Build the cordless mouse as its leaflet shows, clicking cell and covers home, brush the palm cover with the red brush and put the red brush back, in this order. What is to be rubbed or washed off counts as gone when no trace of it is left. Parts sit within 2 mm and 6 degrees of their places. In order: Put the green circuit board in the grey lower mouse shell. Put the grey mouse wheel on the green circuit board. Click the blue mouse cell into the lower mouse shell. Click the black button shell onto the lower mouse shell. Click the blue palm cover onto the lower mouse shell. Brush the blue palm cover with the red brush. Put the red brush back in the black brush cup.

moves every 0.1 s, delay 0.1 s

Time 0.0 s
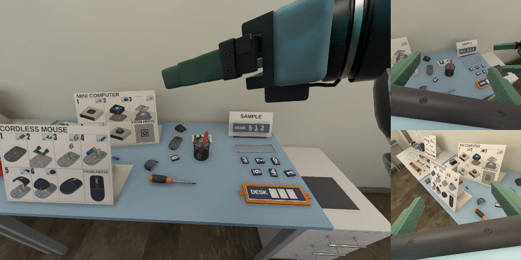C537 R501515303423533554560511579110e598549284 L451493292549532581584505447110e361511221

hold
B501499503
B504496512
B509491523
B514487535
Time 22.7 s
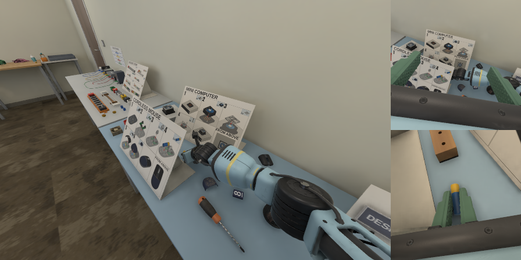C537 R488637380456564563582500557013e556579286 L451493292549532581584505447110e361511221

hold
hold
R500491500
R502482499500502500500
R512479495500508500500
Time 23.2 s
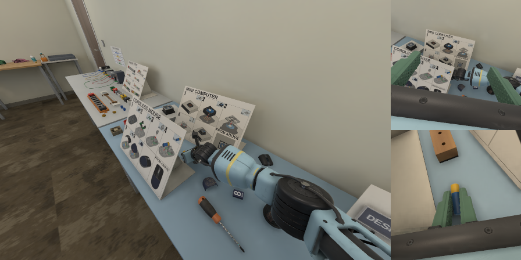C537 R488636380457564563583500556013e557579287 L451493292549532581584505447110e361511221

R522480491500514500500
R532482487500521500500
R541485483499527500500
R546489481500530500500e526507493
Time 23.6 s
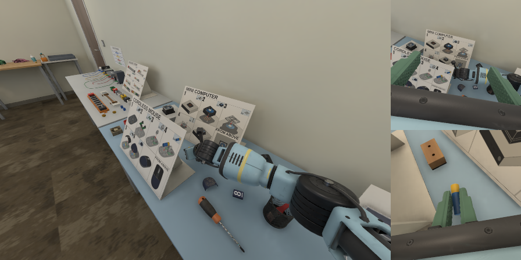C537 R498626375474564572594500534013e572579286 L451493292549532581584505446110e361511221

R547492480500532500500e520500496
R546496479499532500500e514489502
R545498479499532500500e509480506
R544499479499532499500e504476507
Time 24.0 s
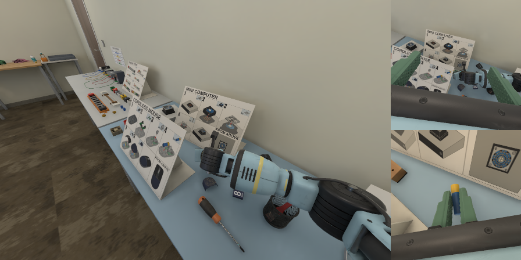C537 R516623367504564577600501494013e579578285 L451493292549532581584505446110e361511221

R544500477499532499500e501476507
R545502476499532500500e500477506
R546504475498532500500e500477506
R547506474498532500500e501479505
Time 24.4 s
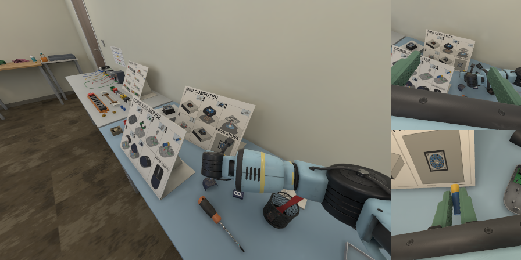C537 R535623358538564567586501450013e581568288 L451493292549532581584505447110e361511221

R548508472498532499500e504486502
R542511475499527499500e504492500
R531515481499521500500e502499499
R518514489499513500500
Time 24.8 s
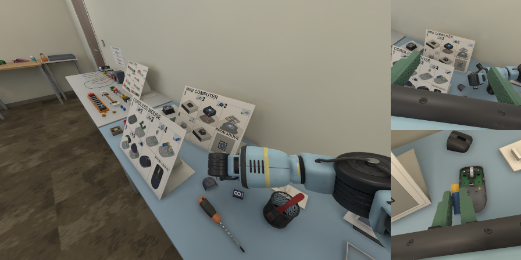C537 R556626346564564542554501416013e583562288 L451493292549532581584505447110e361511221

R507508495
hold
hold
R501505501500501500500
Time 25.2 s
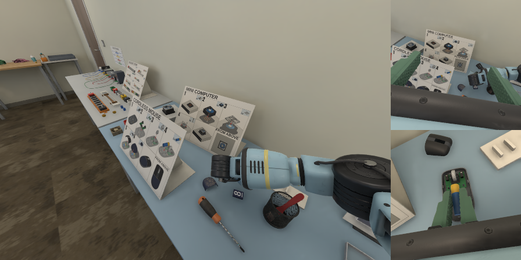C537 R559629344568564536547500412013e583563288 L451493292549532581584505447110e361511221

R501509501
R500507500
hold
R500501500
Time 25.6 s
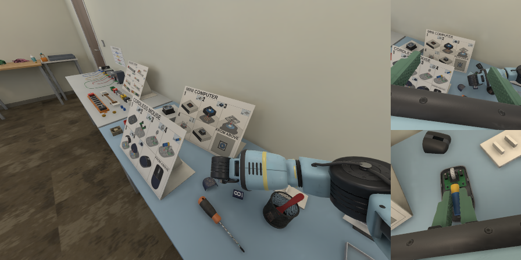C537 R559632344568564536546500411013e582564288 L451493292549532581584505447110e361511221

hold
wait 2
R500501500
R499503501500499500500
R499505501
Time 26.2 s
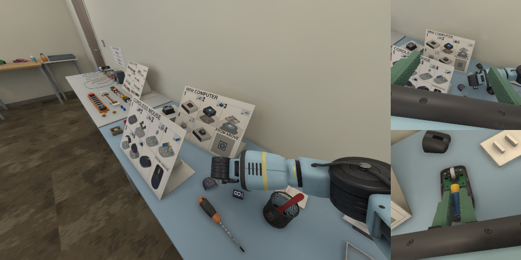C537 R559632344568564536546500411013e582565288 L451493292549532581584505447110e361511221

R500505500
R500505500
R500505500
R500505500
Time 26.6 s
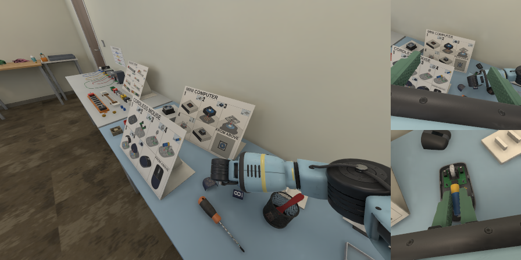C537 R559635344568564536547500412013e581566288 L451493292549532581584505447110e361511221

R500506500
R500506500499500501500
hold
hold
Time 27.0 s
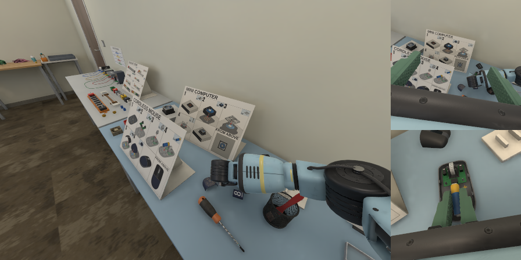C537 R559636344568564536547500412013e581567288 L451493292549532581584505447110e361511221

hold
R500501500
R500500500500500500500
R500499500
R500499500500500500510
R500499500500501500506
hold
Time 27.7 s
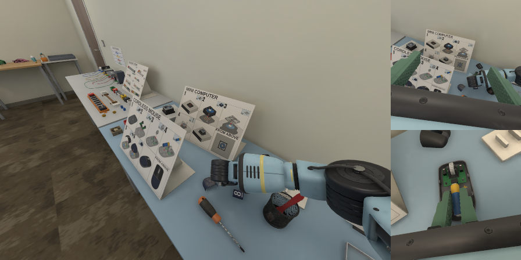C537 R559636344568564536547500412020e581567288 L451493292549532581584505447110e361511221

hold
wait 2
R500491501500499500500
R501482502499497501540
R508476508498490503540
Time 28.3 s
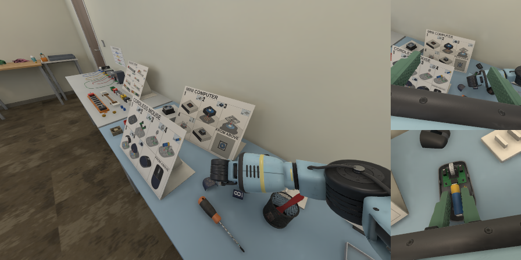C537 R559634344568564536547500412019e581566288 L451493292549532581584505447110e361511221

R515476514496482505540
R523480521494476507539
R526486524493473508500e546477481
R527491524492472508500e542481479
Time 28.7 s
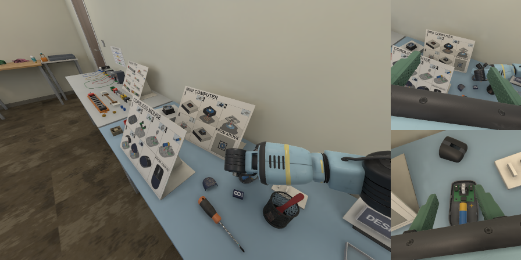C537 R565625350553571546566499425068e595557285 L451493292549532581584505446110e361511221

R527495523491472507500e536487479
R527499522490472505500e527492482
R526502521490472504500e518495487
R525503520492475504500e510495493
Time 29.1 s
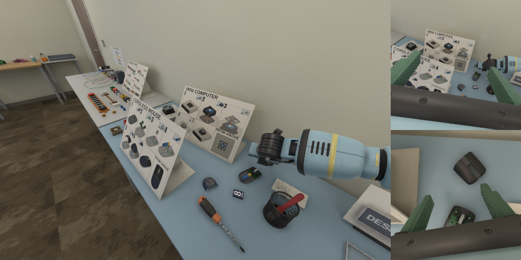C537 R578622361521583551593499463078e611550275 L451493292549532581584505447110e361511221

R525507518492478502500
R522509516493480501500
R517514513494482501500
R512515508496487500500
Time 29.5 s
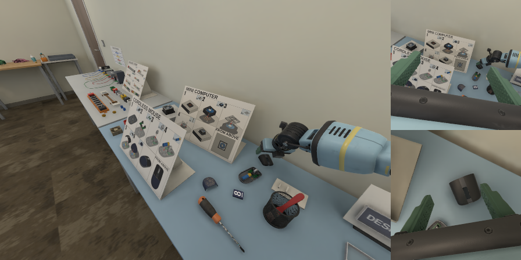C537 R588625368502589545600500495078e611552275 L451493292549532581584505447110e361511221

R506510503498493500500
hold
hold
hold
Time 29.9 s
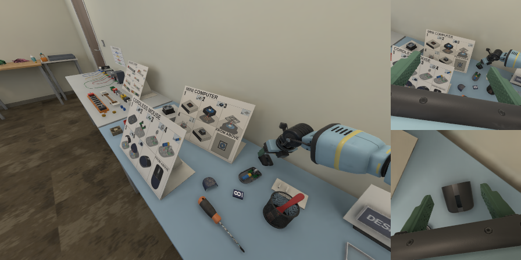C537 R590629370498591542600500504078e610555276 L451493292549532581584505447110e361511221

R500506501
R500513501500500499500
R499515501
R500513501
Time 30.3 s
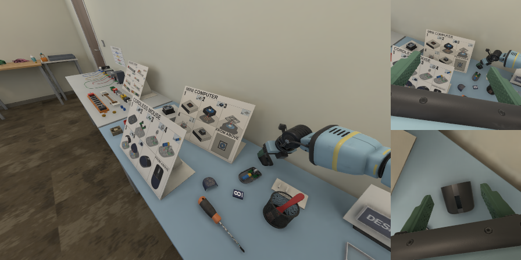C537 R590632370499591542600500504078e609557277 L451493292549532581584505447110e361511221

R500511500
R500510500
R500506500
hold
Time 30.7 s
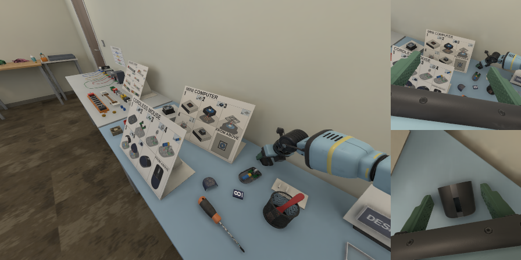C537 R590637370499591542600500504078e608559277 L451493292549532581584505447110e361511221

hold
R500500500500500500474
hold
hold
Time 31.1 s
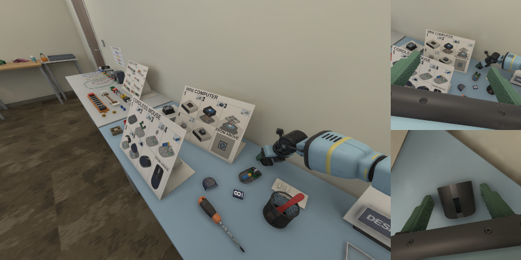C537 R590637370499591542600500504062e608559277 L451493292549532581584505447110e361511221

hold
hold
hold
R500491500500498500500
R499482499500495500500
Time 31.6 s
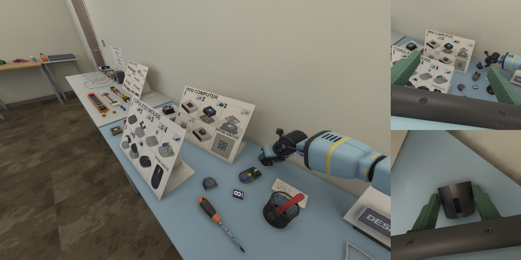C537 R590637370499591542600500504054e608559277 L451493292549532581584505447110e361511221

R497479498500488500500
R493482495500479500500
R490483493500473500500
R487486491500469500500
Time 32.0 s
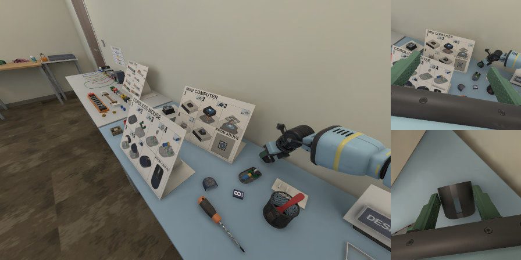C537 R588629369491591541598500522054e611556275 L451493292549532581584505447110e361511221

R485489489500468500500
R485491488500468500500
R485493487500469500500
R485495486500469500500
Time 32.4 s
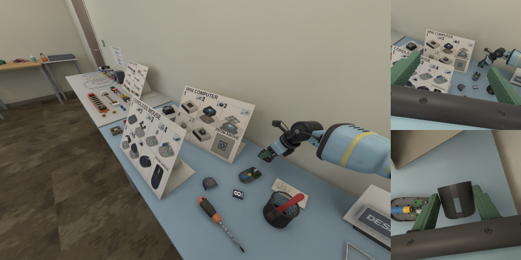C537 R582624365473591533577500564054e613557273 L451493292549532581584505447110e361511221

R485496487500468500500
R485497487500468500500e490500507
R485498486500468500500
R486499485500469500500
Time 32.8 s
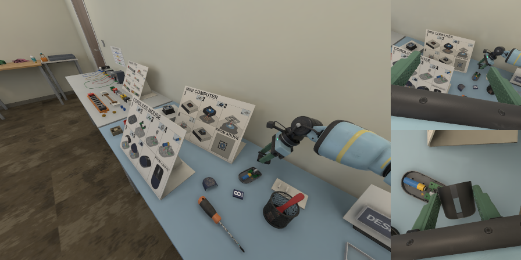C537 R575622358460591515534500594054e610558276 L451493292549532581584505447110e361511221

R485501484500468500500
R486503485500468499500
R486506485500469500500
R487509486500471500500
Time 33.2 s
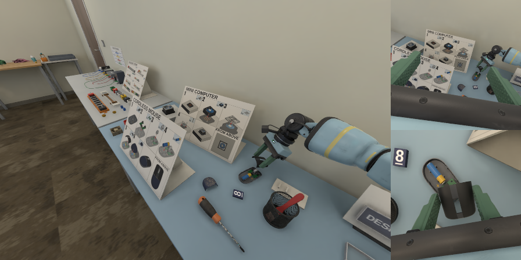C537 R570622352458591497493500600054e605559279 L451493292549532581584505447110e361511221

R491511490500476500500
R495511494500482500500
R498508497500490500500
R500503499
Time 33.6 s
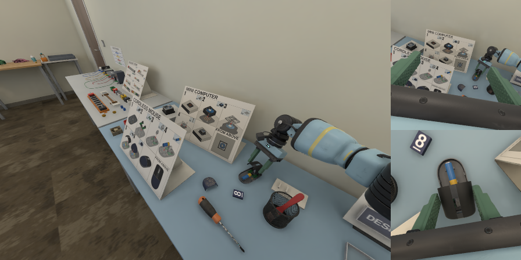C537 R565626348461590482458500591054e597562283 L451493292549532581584505447110e361511221

hold
hold
R500505499500499500500
R500509499
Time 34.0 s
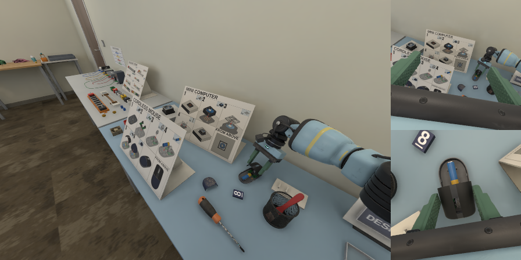C537 R565627347462590481455500589054e597562283 L451493292549532581584505447110e361511221

R500510499500499500500
R500508500
R500505500
hold
